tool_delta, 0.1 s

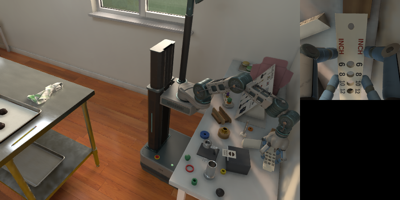R 664 954 764, 0 100 0, 28 0 -96, 71, tips 0 -44 156, 48 0 157, 0 47 157, -45 0 157. Base. Camera 1017, 0 61 80, 100 0 0

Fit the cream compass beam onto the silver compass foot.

R499500494500500500485t500518495i471500492m500471491r528500491 B500500500
